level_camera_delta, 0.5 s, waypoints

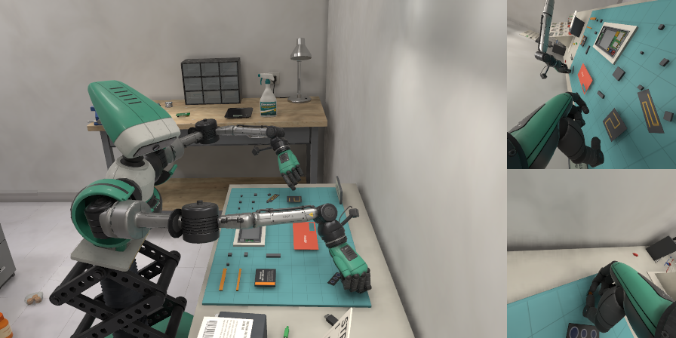R 240 746 862, -1 100 0, 59 0 -81, 1, tips 18 34 106, 19 56 108, 7 44 69, -10 40 61, -21 40 56. L 130 682 1371, 44 90 -3, 7 0 100, 31, tips 16 -15 108, 16 -79 109, 6 -43 74, -10 -40 66, -21 -39 59. Base. Camera 752, -2 40 92, 100 4 0

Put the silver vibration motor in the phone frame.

R496484504500499500499t500507497i501494497m500500495r500501497l500500497 L500500500500500500501t499501500i500500500m500500500r500500501l500500500 B500501500
